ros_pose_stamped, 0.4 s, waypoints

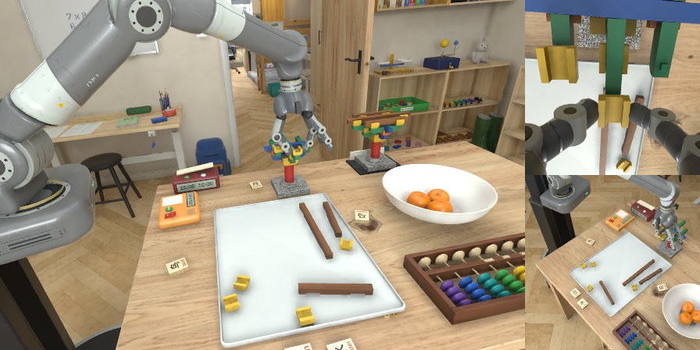R 737 14 196, 5 -2 -100, 96 -26 5, 25, tips 0 -24 175, 30 95 176, 0 24 178, -30 98 175. Base. Camera 276 -743 552, 37 81 -45, 89 -44 -7
pose: {position: {x: 0.7369, y: 0.0135, z: 0.1961}, orientation: {x: 0.795, y: 0.606, z: 0.011, w: 0.024}}
gripper: {position: 0.0250}
thumb: {thumb_x: 0.0000, thumb_y: -0.0242, thumb_z: 0.1754}
index: {index_x: 0.0303, index_y: 0.0948, index_z: 0.1760}
middle: {middle_x: 0.0000, middle_y: 0.0240, middle_z: 0.1779}
ring: {ring_x: -0.0303, ring_y: 0.0980, ring_z: 0.1753}
base: {forward: 0.0000, left: 0.0000, turn_left: 0.000}

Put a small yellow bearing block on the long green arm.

pose: {position: {x: 0.7366, y: 0.0137, z: 0.1956}, orientation: {x: 0.798, y: 0.602, z: 0.016, w: 0.024}}
gripper: {position: 0.0327}
thumb: {thumb_x: 0.0000, thumb_y: -0.0289, thumb_z: 0.1756}
index: {index_x: 0.0303, index_y: 0.0944, index_z: 0.1761}
middle: {middle_x: 0.0000, middle_y: 0.0271, middle_z: 0.1782}
ring: {ring_x: -0.0303, ring_y: 0.0976, ring_z: 0.1755}
base: {forward: 0.0001, left: 0.0000, turn_left: 0.001}
